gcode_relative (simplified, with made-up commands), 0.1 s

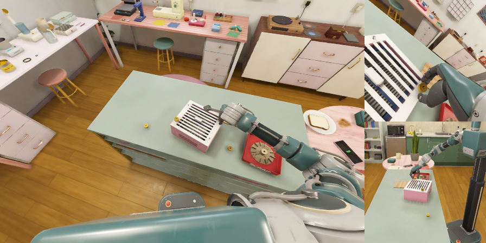R 493 -255 133, 1 0 -100, 92 -40 0, 32, tips 14 22 124, 23 68 125, 6 69 125, -10 42 58, -22 41 53. Base. Head -5 58. Camera 121 -11 738, 53 -4 -85, -9 -100 0

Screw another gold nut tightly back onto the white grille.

G91 G1 X-0.4 Y0.8 Z0.1 A-0.2 B0.1 C11.3 S31.3
M100 (thumb) 0.5 0.9 0.0
M100 (ring) 0.0 -0.6 1.9
M100 (little) 0.4 -0.7 1.3
